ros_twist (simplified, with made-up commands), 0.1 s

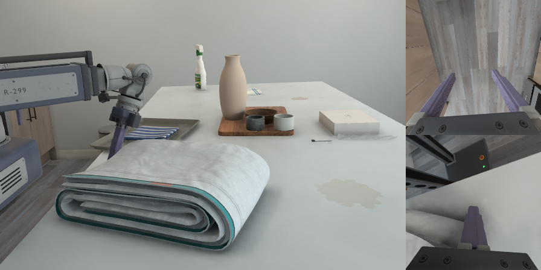R 243 -417 39, -25 32 -91, 89 -30 -35, 0. L 792 170 19, 0 0 -100, 0 100 0, 80. Camera -729 -712 377, 96 5 -28, 4 -100 -4

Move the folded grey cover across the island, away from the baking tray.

right_twist: {linear: {x: 0.000, y: 0.000, z: 0.000}, angular: {x: 0.00, y: 0.00, z: 0.00}}
right_gripper: {position: 0.000}
left_twist: {linear: {x: 0.000, y: -0.001, z: 0.000}, angular: {x: 0.00, y: 0.00, z: 0.00}}
left_gripper: {position: 0.080}
